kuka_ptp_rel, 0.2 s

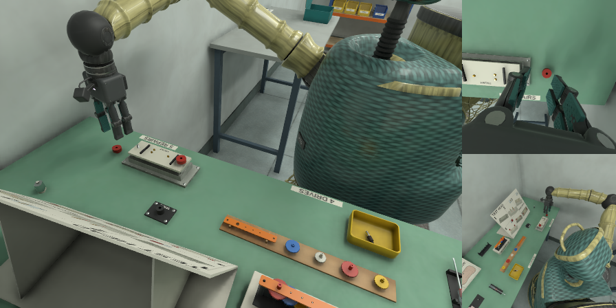R joints 122 23 69 95 119 81 16, 731 21 916, 0 0 -100, 74 -67 0, 42. Torso joints 407. Camera 514 632 1329, -11 -76 -64, -99 10 6

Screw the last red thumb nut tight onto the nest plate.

PTP_REL {A1 -2.26, A2 0.48, A3 0.26, A4 -0.88, A5 -1.97, A6 -0.14, A7 -10.49}
